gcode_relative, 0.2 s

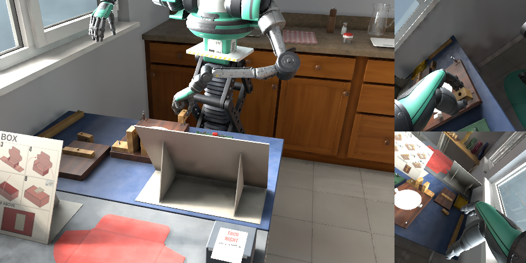R 399 -332 1158, 0 -1 -100, 98 21 0, 96, tips 15 -12 123, 21 106 124, 4 106 125, -13 107 122, -28 104 102. L 331 11 844, 1 0 -100, -28 96 0, 19, tips 15 -28 124, 24 -62 125, 6 -62 125, -10 -43 56, -22 -41 51. Base. Camera 1605 827 1542, -77 -45 -46, -51 86 0

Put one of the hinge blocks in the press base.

T2 G91 G1 X-0.1 Y0.1 Z-4.7 A0.0 B0.0 C0.0 S4.0
